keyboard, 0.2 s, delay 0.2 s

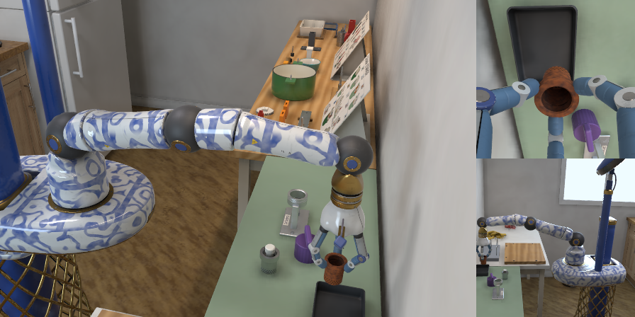R 220 669 752, 0 100 -1, -71 1 71, 42, tips 0 -28 146, 26 14 145, -25 15 146. Camera 808, 1 49 87, 100 -2 0

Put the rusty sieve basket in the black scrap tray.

> f33 s1 x15 middle -1 -1 0
